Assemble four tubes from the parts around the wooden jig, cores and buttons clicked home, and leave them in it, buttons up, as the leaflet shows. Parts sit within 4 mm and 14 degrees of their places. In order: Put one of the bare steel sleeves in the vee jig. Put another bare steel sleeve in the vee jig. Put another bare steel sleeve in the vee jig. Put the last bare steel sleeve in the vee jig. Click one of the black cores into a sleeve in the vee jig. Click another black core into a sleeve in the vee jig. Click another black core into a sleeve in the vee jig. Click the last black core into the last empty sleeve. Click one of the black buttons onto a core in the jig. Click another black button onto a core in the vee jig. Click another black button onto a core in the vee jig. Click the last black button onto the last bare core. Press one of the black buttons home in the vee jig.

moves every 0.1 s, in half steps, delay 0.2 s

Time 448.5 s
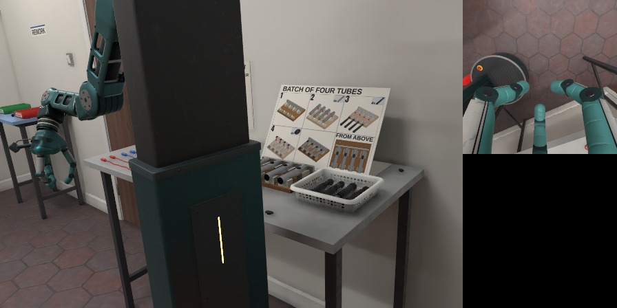C517 R362596523500600500523500597039t500473652i524514652m475514653e416533498

B500500486
B500500481
B500500475
R502500502 B500500469
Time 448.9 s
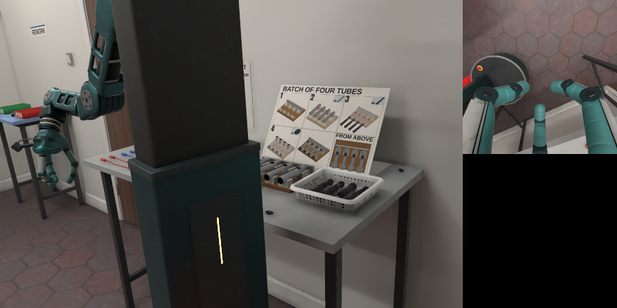C517 R364596526500600500526500597039t500473652i524514652m475514653e417533499

B500500464
B500500459
B500500454
B500500450
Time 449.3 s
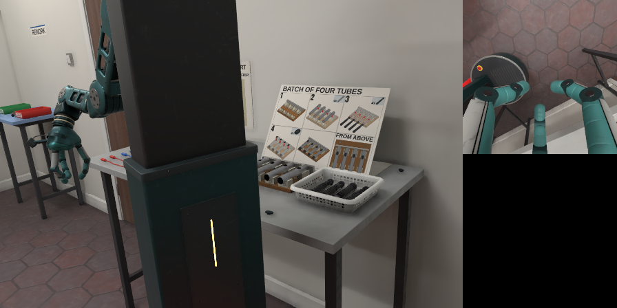C517 R370596534500600500534500594039t500473652i524514652m475514653e421533502

B500500445
B500500441
R500498502 B500500436
B500500433
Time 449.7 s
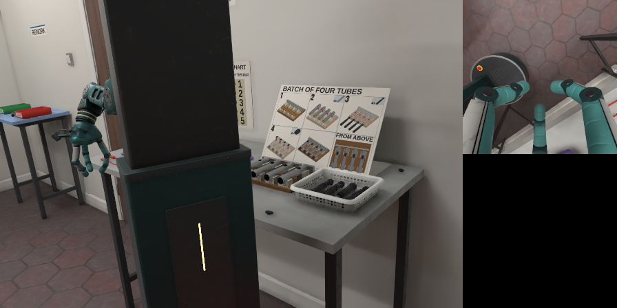C517 R383596547500600500547500588039t500473652i524514652m475514653e429533508

R502500500 B500500429
B500500426
B500500423
B500500420
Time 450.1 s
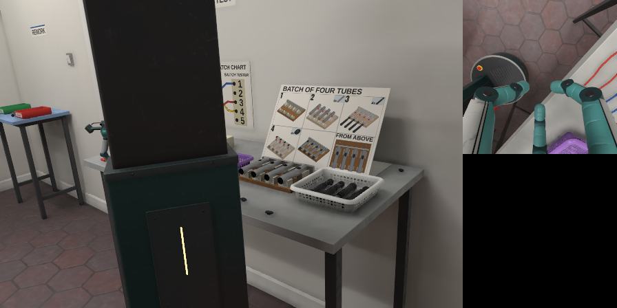C517 R407596562500600500566500575039t500473652i524514652m475514653e445533515

B500500419
B500500416
B500500415
B500500413
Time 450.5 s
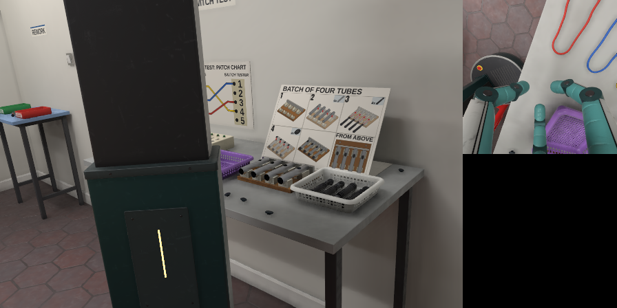C517 R435596572500600500582500558039t500473652i524514652m475514653e460533517

B500500412
B500500412
B500500412
B500500412
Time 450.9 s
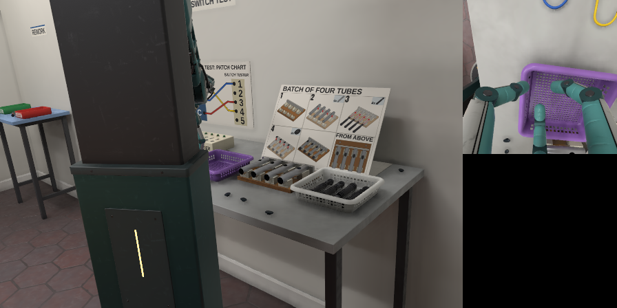C517 R467596575500600500594500535039t500473652i524514652m475514653e477533516

R502500500 B500500413
B500500414
B500500415
B500500417
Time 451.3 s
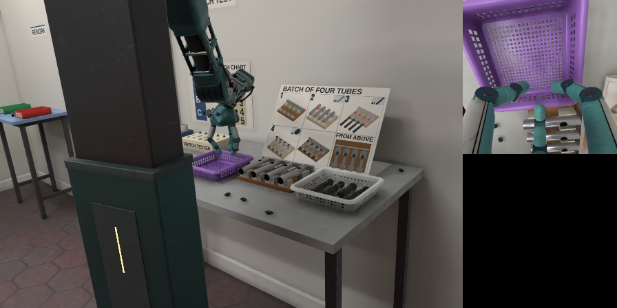C517 R499596570500600500600500510039t500473652i524514652m475514653e494533510

B500500419
B500500422
B500500425
R498500500 B500500428
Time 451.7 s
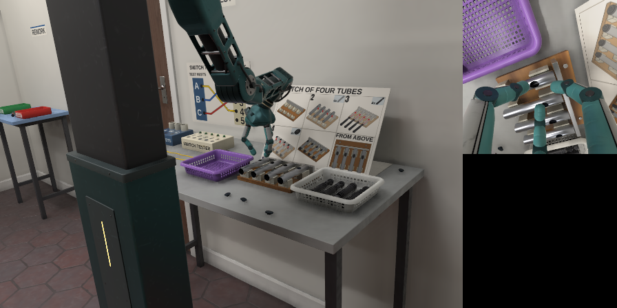C517 R527596558500600500599500485039t500473652i524514652m475514653e507533501

B500500431
B500500435
B500500440
B500500444
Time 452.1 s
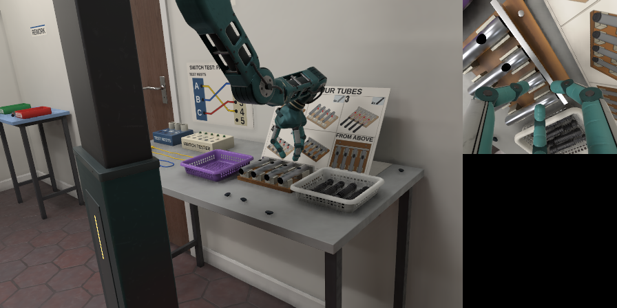C517 R548596542500600500593500465039t500473652i524514652m475514653e516533491

B500500448
R500500502 B500500452
B500500457
B500500463
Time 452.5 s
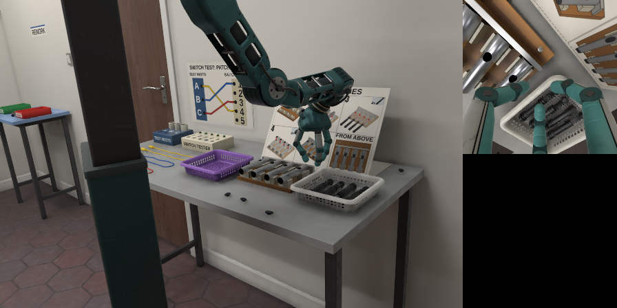C517 R561596527500600500586500450039t500473652i524514652m475514653e522533482

B500500468
R498498500 B500500474
B500500479
R498500502 B500500485
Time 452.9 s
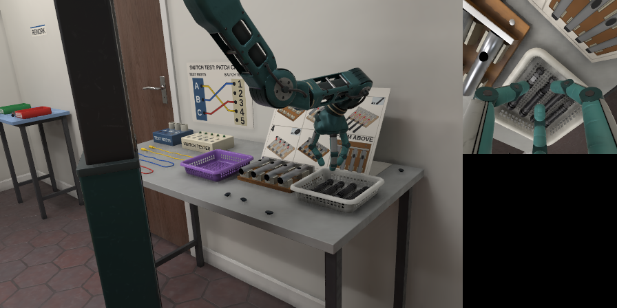C517 R569596516500600500581500441039t500473652i524514652m475514653e524533476

B500500490
hold
hold
hold
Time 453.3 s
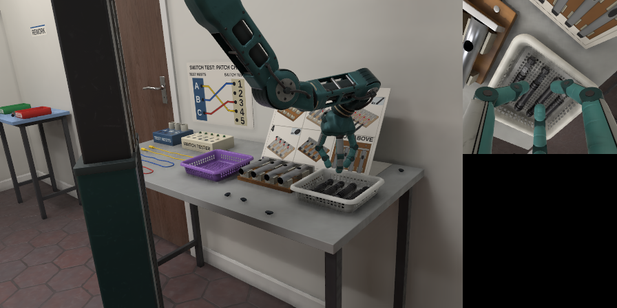C517 R571596512500600500578500438039t500473652i524514652m475514653e525533474

R508500479500506500500 B500500500
R519500460500510500500
R522500454500512500500
R521498458500510500500
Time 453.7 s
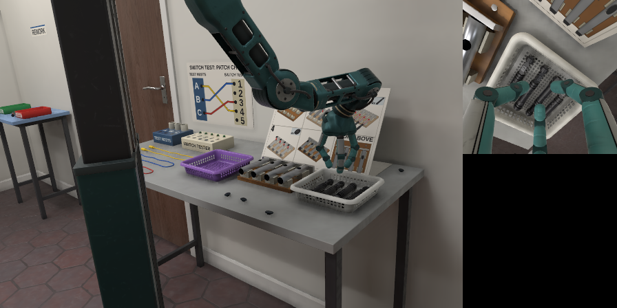C517 R573596509500600500576500435039t500473652i524514652m475514653e525533472

R512500475
R505500492500502500500
hold
hold
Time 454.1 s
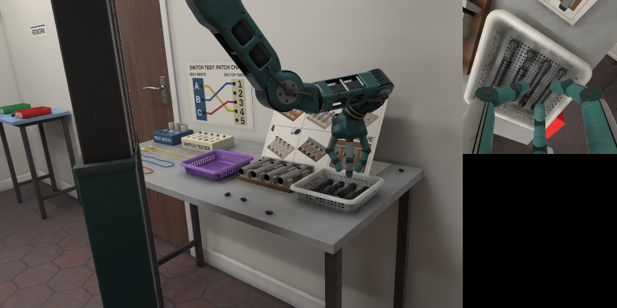C517 R576596502500600500573500431039t500473652i524514652m475514653e526533469

R498522498t500503500i498499500m503498500
R496544494t500503499i496498499m505497498
R496552494t500502500i498499500m503499499
R498548496t500502499i497498499m504498499
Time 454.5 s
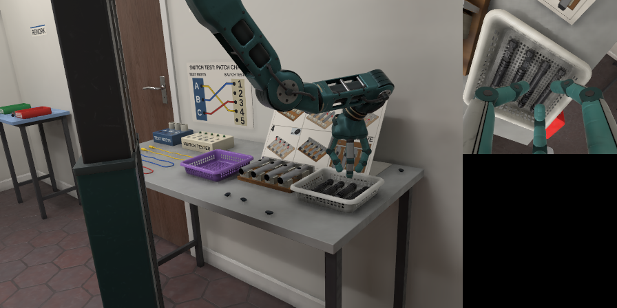C517 R576598502500600500572500431038t500473652i524514652m476514653e526533469

R500540498500502500500t500504499i495497498m505497498
R500532498t500496501i503502501m496502501
R502518498t500489501i510506501m489506501
R502506498
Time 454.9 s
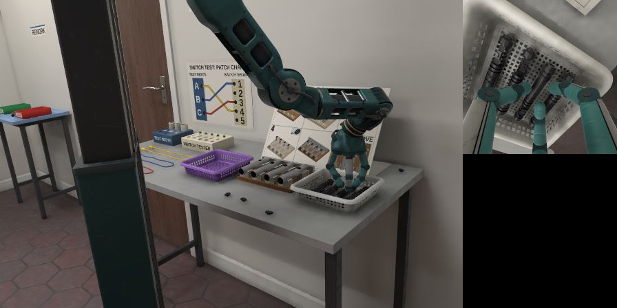C517 R575609501500600500572500430027t500477651i519511651m482510651e528532470

hold
Rt500504500i497498500m503498500
R500502500t500504499i495497499m505497499
Rt500502500i499499500m501499500
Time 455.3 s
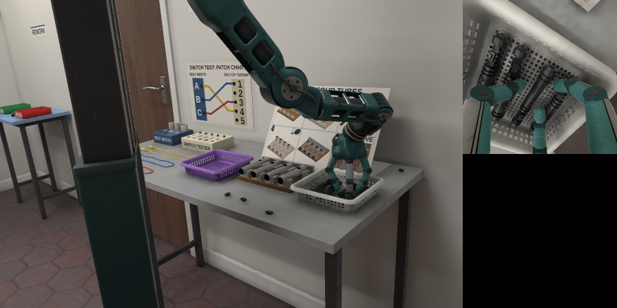C517 R576610501500600500572500430050t500466653i529517652m471517652e529532470

R500504500t500501500i499500500m501500500
Rt500504499i496497499m504498499
R498504500t500502500i499499500m501499500
Rt500502500i498499500m502499500
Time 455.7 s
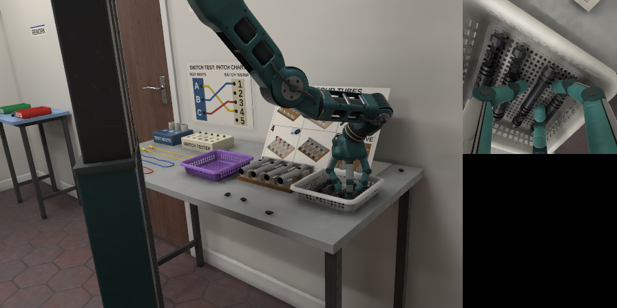C517 R576611501500600500572500430043t500470652i526515652m474515652e529532470

R500502500t500503499i496498499m504498499
Rt500503501i497498501m503498501
Rt500508501i493496501m507496501
R500500500t500500501i499499500m501500500
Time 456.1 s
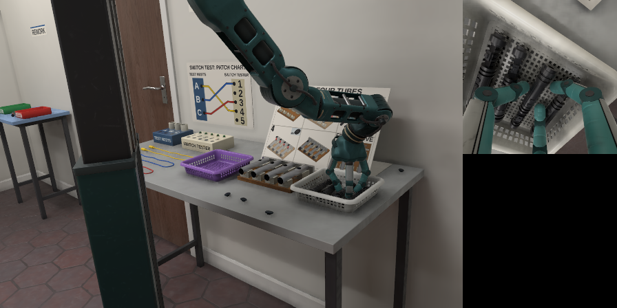C517 R576612501500600500572500430033t500474651i521512652m478512651e529531470

Rt500505498i493496497m506496497
hold
Rt500505498m505497498
Rt500505498i497498499m503498499
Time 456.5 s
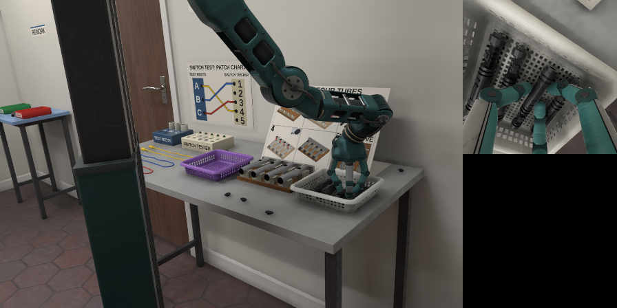C517 R576612501500600500572500430025t500477652i517510651m483510651e529531470

R500492500
R500480500m502498500
R500462500
R500446500
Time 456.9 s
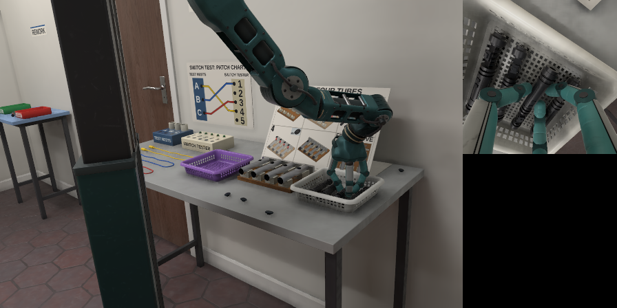C517 R576611501500600500572500430023t500478652i516509651m484509651e529532470

R500440500
R498448500
R500464500
R500484500
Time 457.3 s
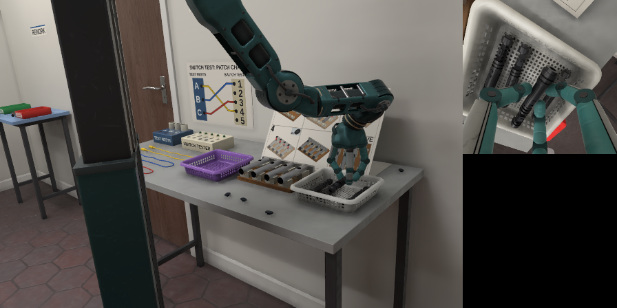C517 R576600501500600500572500430023t500478652i516509651m484509652e526534469

R500496500
Ri498498499m502497498
Ri498497499m502497498
Ri498497500m502497499 B496500500
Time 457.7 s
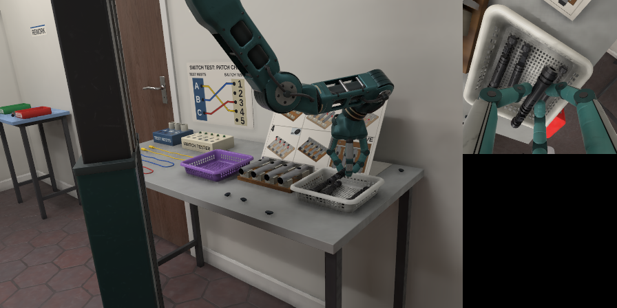C517 R575596501500600500572500430023t500478652i516509651m484509652e525534469

Ri498497499m502497499 B483500500
Ri498497499m502497499 B467500500
Ri498497499m502497499 B456500501
Ri498497499m502497499 B452500501
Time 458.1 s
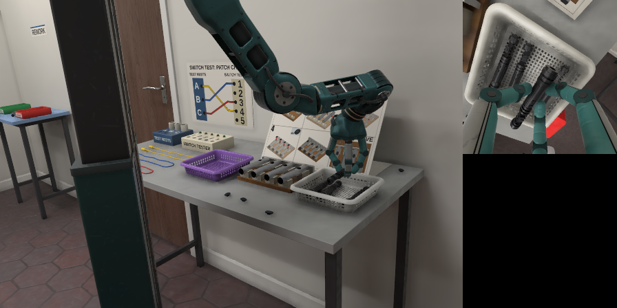C517 R572597500499600500572501430023t500478652i516509652m484509651e519534467

Ri499497499m502497499 B457500501
Ri498497499m502497499 B469500500
Ri498497499m501497499 B486500500
Ri499497499m501497499
